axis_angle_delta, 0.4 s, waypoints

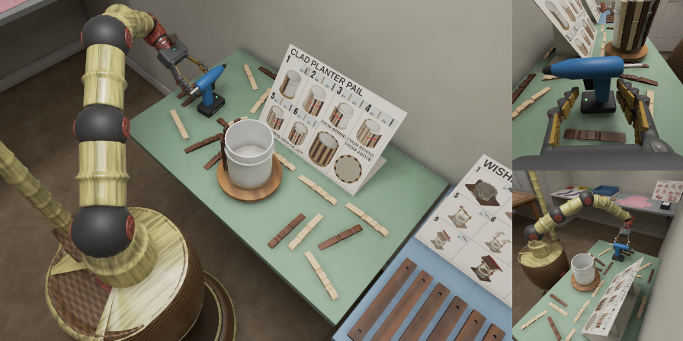R 586 325 96, 9 -86 -50, -100 -10 -1, 80. Base. Camera 23 -472 1001, 40 38 -83, 69 -72 0

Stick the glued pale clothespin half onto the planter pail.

position: -2.6 5.4 2.1; rotation: 0.91 0.07 -0.41 11.8; gripper: 4.0
base: 0.0 0.0 0.0
